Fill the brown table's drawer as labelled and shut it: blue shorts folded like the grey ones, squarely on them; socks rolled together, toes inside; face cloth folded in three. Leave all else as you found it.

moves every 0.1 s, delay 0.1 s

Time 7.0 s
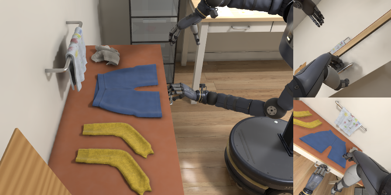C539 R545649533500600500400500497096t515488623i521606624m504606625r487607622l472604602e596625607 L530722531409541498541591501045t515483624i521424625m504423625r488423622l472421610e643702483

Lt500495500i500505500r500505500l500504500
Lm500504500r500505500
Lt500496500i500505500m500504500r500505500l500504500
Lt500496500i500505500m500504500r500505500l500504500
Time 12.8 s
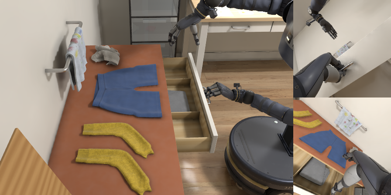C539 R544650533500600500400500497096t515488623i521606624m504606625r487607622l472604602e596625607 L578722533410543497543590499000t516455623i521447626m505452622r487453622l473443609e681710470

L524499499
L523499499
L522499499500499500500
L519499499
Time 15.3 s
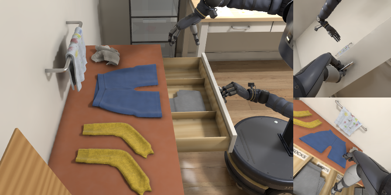C539 R544650533500600500400500497096t515488623i521606624m504606625r487607622l472604602e596625607 L597722534410543496543590499000t516455623i521447626m505452622r487453622l473443609e692709467

L513499498
L513499498
L513499497
L513499497
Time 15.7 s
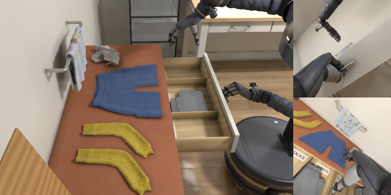C539 R544650533500600500400500497096t515488623i521606624m504606625r487607622l472604602e596625607 L599722534410543496543590499000t516455623i521447626m505452622r487453622l473443609e693709466

L513499498
L513499498
L513499497
L512499497
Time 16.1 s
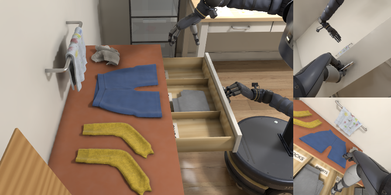C539 R544650533500600500400500497096t515488623i521606624m504606625r487607622l472604602e596625607 L602722534410543496543590499000t516455623i521447626m505452622r487453622l473443609e695709466

L512499497
hold
hold
hold
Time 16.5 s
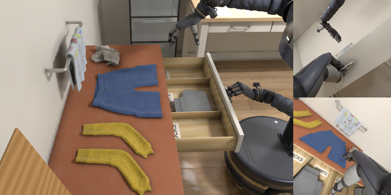C539 R544650533500600500400500497096t515488623i521606624m504606625r487607622l472604602e596625607 L603722534410543496543590499000t516455623i521447626m505452622r487453622l473443609e696708465

L501499499500500500500
hold
Lt505466479l500502500
L502499499
hold
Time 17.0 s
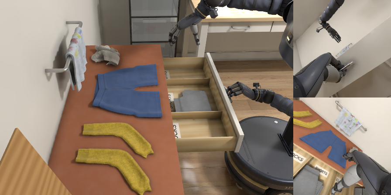C539 R545649533500600500400500497096t515488623i521606624m504606625r487607622l472604602e596625607 L603722534410543496543590498000t516455622i521447626m505452622r487454621l472444609e696708465

L500500500500500500500l501503499
Li497526487
Lt505467479i497525488
hold
L500500500t505468479i497524488
hold
Lt504469479i497524488r501502499
Li498523488m499504498
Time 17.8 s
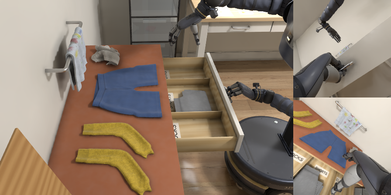C539 R545649533500600500400500497096t515488623i521606624m504606625r487607622l472604602e596625607 L603723534410543497543590498000t516454622i522448626m505452622r488455621l472444609e695708465

Lt503476484i498518492m499503499
Lt500493495i501505499m500501500r500501500l500501500
Lt500505499i503496501m500498500r499499500l500499500
Lt499506499i503495501m500497500r499498500l500498500
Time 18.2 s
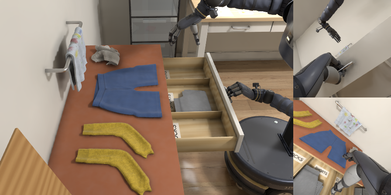C539 R545649533500600500400500497096t515488623i521606624m504606625r487607622l472604602e596625607 L603722534410543496543590498000t515456620i522446627m504452622r488455621l472444609e695708465

Lt499506500i501494501m500495501r499495500l501497500
Lt499506500i501492501m500495501r500495500l500495500
Lt499513502i500486499m500487502r499483502l500491500
Lt500521503i500477496m500482502r499476501l499484500
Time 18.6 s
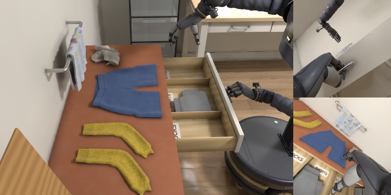C539 R545649533500600500400500497096t515488623i521606624m504606625r487607622l472604602e596625607 L603722534410543496543590498003t514463620i523442628m504447623r487450621l472440609e695708465

Lt500517503i499484496m500484502r500481501l500486500
Li499483495m500488501l501489500
Li498489498r501494500
Li498492499
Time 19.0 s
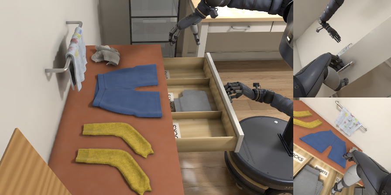C539 R545649533500600500400500497096t515488623i521606624m504606625r487607622l472604602e596625607 L603723534410543496543590498040t514481623i522424623m503428625r487429622l472424609e696708465

Li498496501m501497501
Lt501500501i499499501
Li499500502
Lt501499501i499500502m500498500
Li500500502
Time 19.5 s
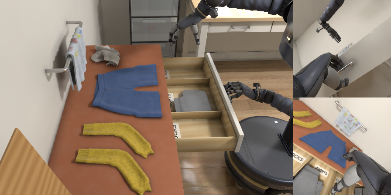C539 R545649533500600500400500497096t515488623i521606624m504606625r487607622l472604602e596625607 L603722534410543497543590498042t515481624i520422623m504426625r487425622l473423609e696708465

Li500500502m500498500
Li500500502m500499500
L499501499t500504500i500496502m500496500r500496500l500496500
L508499497501499499500t500508500i501491501m500494500r500493500l500493500
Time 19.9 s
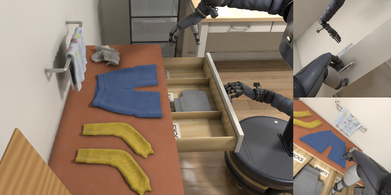C539 R545649533500600500400500497096t515488623i521606624m504606625r487607622l472604602e596625607 L604722534410543497543590498042t515481625i520424625m504424625r487424622l473422609e696708465

L519496495502498499500i501490501
L527490496502498499500i501496500
L528485496502497500500i500501499
L517478492500493500500i500503499l500499500
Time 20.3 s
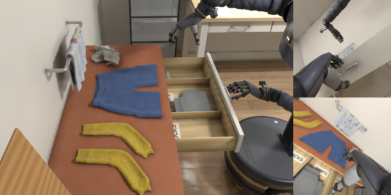C539 R545649533500600500400500497096t515488623i521606624m504606625r487607622l472604602e596625607 L612719532410544496544590502056t515488625i521415626m504419625r487418622l473416609e701707464

L504472486498488500500
L497466478497486500500i500501500
L495463469497485500500
L494464463497485500500
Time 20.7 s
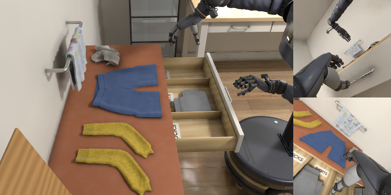C539 R545649533500600500400500497096t515488623i521606624m504606625r487607622l472604602e596625607 L614704522413544476543590508055t515489625i521418625m504418625r487418622l473415609e709705466

L494467461497486500500
L494474463497487500500
L493481465497489499500
L490489467500498496500
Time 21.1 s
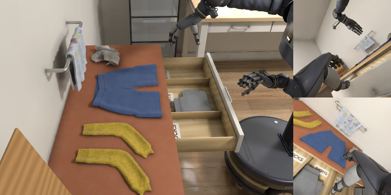C539 R545649533500600500400500497096t515488623i521606624m504606625r487607622l472604602e596625607 L612693507419543460542590512055t515489625i521418625m504418625r487418622l473415609e712703466

L487494468504508494500
L482495467505513493500
L477496467505514493500
L473496468506514493500
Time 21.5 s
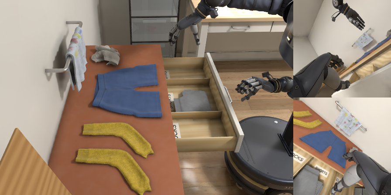C539 R545649533500600500400500497096t515488623i521606624m504606625r487607622l472604602e596625607 L606691493420553472552585510055t515489625i521418625m504418625r487418622l473415609e712700453

L471496468506514492500
L470497469505514492500
L469498471505513492500
L470498474505513492500
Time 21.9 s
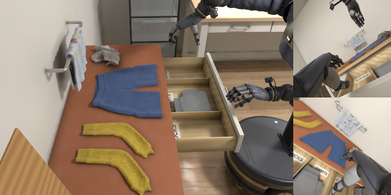C539 R545649533500600500400500497096t515488623i521606624m504606625r487607622l472604602e596625607 L593690480423563493563578505055t515489625i521418625m504418625r487418622l473415609e704690429

L472497477506513492500
L475497480506514492500e475451461
L480497484505514492500e478451468
L486496489504513492500e481454475
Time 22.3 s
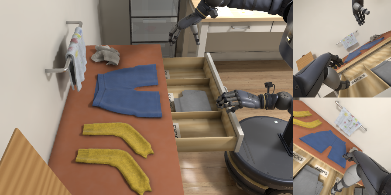C539 R545649533500600500400500497096t515488623i521606624m504606625r487607622l472604602e596625607 L581689470433572517573568495055t515489625i521418625m504418625r487418622l473415609e690665406

L492496494502513492500e482455480
L495495498497513492500
L497495500493512493500
L498495500492512493500
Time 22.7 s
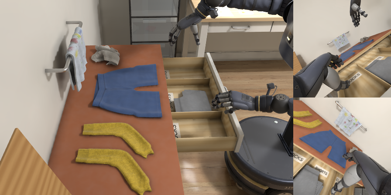C539 R545649533500600500400500497096t515488623i521606624m504606625r487607622l472604602e596625607 L579687469445579526578560481055t515489625i521418625m504418625r487418622l473415609e683650399

L498494501492511492500
L498493500492510493500
L498494500493510494500
L498494501494509494500
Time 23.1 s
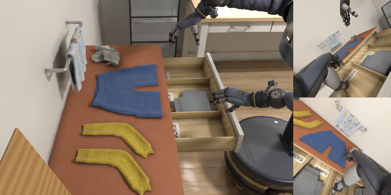C539 R545649533500600500400500497096t515488623i521606624m504606625r487607622l472604602e596625607 L578685469460588524579547460055t515489625i521418625m504418625r487418622l473415609e676637397

L498493503494510494500
L499493505493511493500
L499492506492512492500
L499491507492513492500
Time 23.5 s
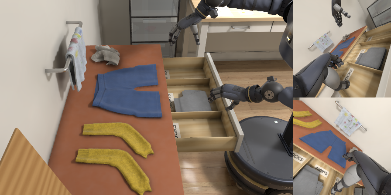C539 R545649533500600500400500497096t515488623i521606624m504606625r487607622l472604602e596625607 L578683470471593520577536446055t515489625i521418625m504418625r487418622l473415609e673638397

L499491508492513492500
L500491509492513492500
L500490510492513493500
L499490511492512493500e469509511
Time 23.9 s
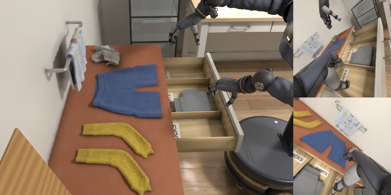C539 R545649533500600500400500497096t515488623i521606624m504606625r487607622l472604602e596625607 L578679473486598513567519429055t515489625i521418625m504418625r487418622l473415609e664643399

L499491513492512492500
L500491513492511493500
L500493511494508495500
L500495507496505497500
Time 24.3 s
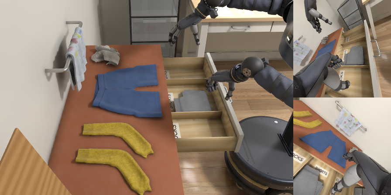C539 R545649533500600500400500497096t515488623i521606624m504606625r487607622l472604602e596625607 L578675478498600503555504417055t515489625i521418625m504418625r487418622l473415609e650647404

L501497504498503498500
L500499501
hold
hold
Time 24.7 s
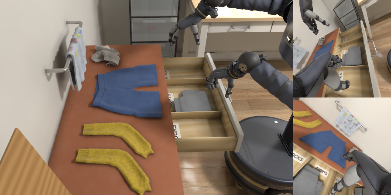C539 R545649533500600500400500497096t515488623i521606624m504606625r487607622l472604602e596625607 L578674479500600501552500415055t515489625i521418625m504418625r487418622l473415609e645648407

hold
B505500503
B515500507
B526500512
B537501517
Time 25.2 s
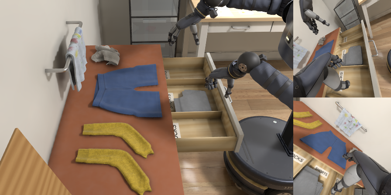C539 R543649532500600500400500496096t515488623i521606624m504606625r487607622l472604602e593625606 L577674478500600501553501415055t515489625i521418625m504418625r487418622l473415609e644648406

B547501521
B554501524
B560501526
L500500500 B564502530
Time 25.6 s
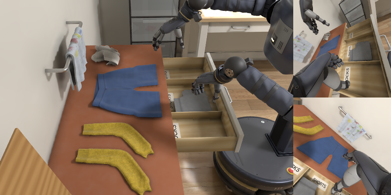C539 R520649519500600500401500489096t515488623i521606624m504606625r487607622l472604602e561625595 L558674468500600501559501419055t515489625i521418625m504418625r487418622l473415609e629648400

B566502531
R500500498 B565502529
B563502527
B559501527
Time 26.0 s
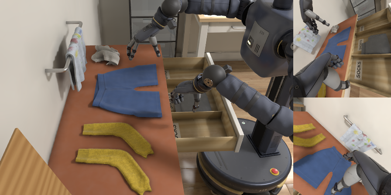C539 R497649503500600500402500481096t515488623i521606624m504606625r487607622l472604602e536625584 L539674455500600501565501424055t515489625i521418625m504418625r487418622l473415609e617648395

B553501524
B545501521
R501499501 B536501517
R502499502 B525501511
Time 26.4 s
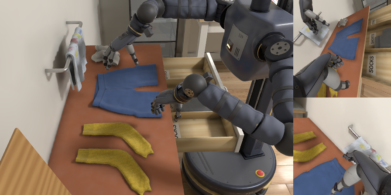C539 R476650486500600500404500474096t515488623i521606624m504606625r487607622l472604602e509625570 L522675442500600501571500429055t515489625i521418625m504418625r487418622l473415609e604648387

B514500505
hold
R502498501
hold
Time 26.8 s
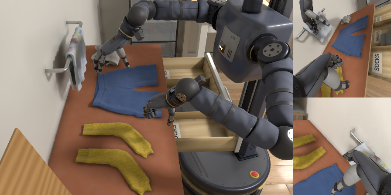C539 R470650482500600500404500472096t515488623i521606624m504606625r487607622l472604602e501625566 L516674438500600501572500431055t515489625i521418625m504418625r487418622l473415609e600648385

hold
hold
hold
hold
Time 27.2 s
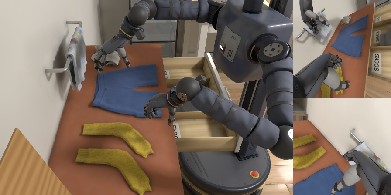C539 R470650482500600500404500472096t515488623i521606624m504606625r487607622l472604602e501625566 L517674438500600501572501431055t515489625i521418625m504418625r487418622l473415609e600648385

hold
R501501499
R502502498498499498500
R505505496496498496500
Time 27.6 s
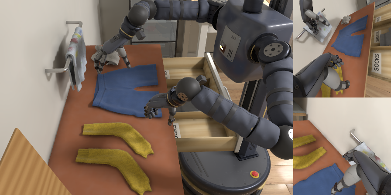C539 R471650481500600500404500471096t515488623i521606624m504606625r487607622l472604602e501625566 L517674438500600501572501431055t515489625i521418625m504418625r487418622l473415609e600648385

R509507493495497494500e500505504
R513509490493497491500e499505503
R516509488491497489500e499507504
R520510486488496487500e499508506
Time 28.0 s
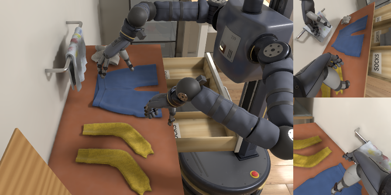C539 R476653477512599491406508467096t515488623i521606624m504606625r487607622l472604602e501628568 L517674438500600501572501431055t515489625i521418625m504418625r487418622l473415609e601647385

R523510484486495484500e500512508
R526506482485496481500e500512506
R530503482483497479500e501514507 Le500499500
R532500482481497476500e501516509
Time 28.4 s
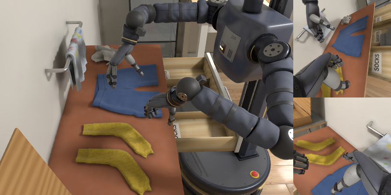C539 R486656470533591475411521459096t515488623i521606624m504606625r487607622l472604602e501631570 L517674438500600501572501431055t515489625i521418625m504418625r487418622l473415609e600648385

R532493482479498474500e502517511
R531487484478501471500e502518510
R528479486477502468500e503519512
R522473489476504466500e504521513
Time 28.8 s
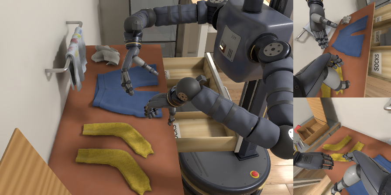C539 R501652462564560453425540448096t515488623i521606624m504606625r487607622l472604602e502639574 L517674438500600501572501431055t515489625i521418625m504418625r487418622l473415609e600648385

R514467493476506463500e505521513
R505463498477508461500e506521514
R494460502478510458500e506519513
R483459507479512456500e507519514
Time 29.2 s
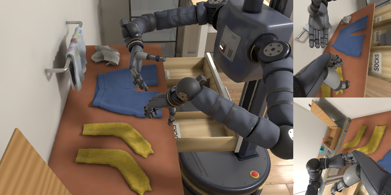C539 R508636458577500436447556437096t515488623i521606624m504606625r487607622l472604602e504647579 L517674438500600501572501431055t515489625i521418625m504418625r487418622l473415609e600648385

R472460511480513453500e507517514
R463462516481513450500e507515513
R457466520483512447500e506511512
R453472522484510445500e505507512
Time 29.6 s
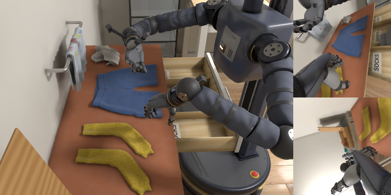C539 R496616462540437434477563426096t515488623i521606624m504606625r487607622l472604602e507654586 L517674438500600501572501431055t515489625i521418625m504418625r487418622l473415609e600648385

R452482524485508444500
R452495524487507443500
R456507524487506443500
R461519524488506444500e504503510
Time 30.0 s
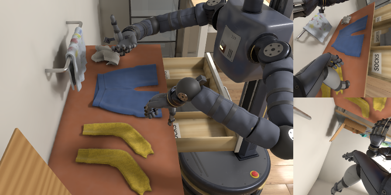C539 R469608474458424450521545413096t515488623i521606624m504606625r487607622l472604602e508656592 L517674438500600501572501431055t515489625i521418625m504418625r487418622l473415609e600648385

R468529522490506445500e504503509
R475537520491506445500
R483543518492506446500
R492545517493506448500
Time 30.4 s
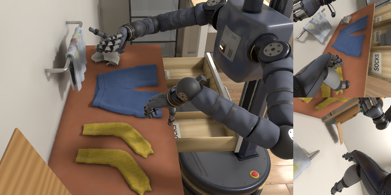C539 R454624484409477464535507407096t515488623i521606624m504606625r487607622l472604602e510657596 L517674438500600501572501431055t515489625i521418625m504418625r487418622l473415609e600648385

R499545518495508449500e500493508
R506543518496509451500e499490507
R513538517497509454500e500493507
R518535517499509457500e500493506
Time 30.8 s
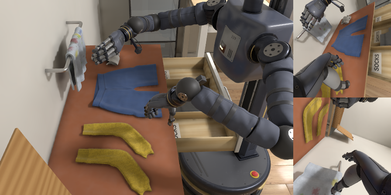C539 R453643491411537474521481404096t515488623i521606624m504606625r487607622l472604602e510654599 L517674438500600501572501431055t515489625i521418625m504418625r487418622l473415609e600648385

R522530517500510460500e499492504
R524525517502510463500e499492505
R526520516503509467500e499492504
R526516515503508471500e500494504
